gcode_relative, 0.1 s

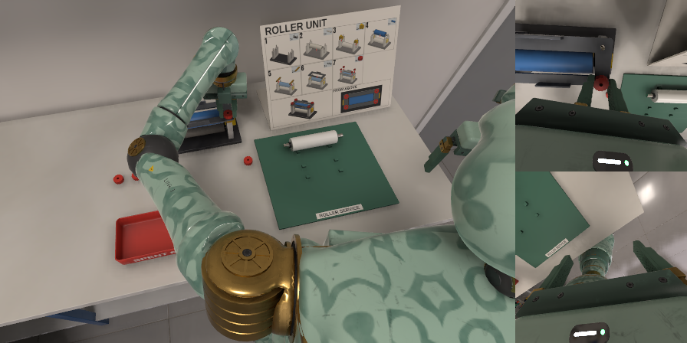R 350 -177 1067, 0 0 -100, -9 -100 0, 110. L 558 347 976, 0 0 -100, 12 -99 0, 25. Base. Camera -5 225 1584, 52 3 -85, 7 -100 0

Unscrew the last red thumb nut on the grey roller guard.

T2 G91 G1 X0.0 Y0.0 Z0.0 A0.2 B-0.1 C12.1 S0.1
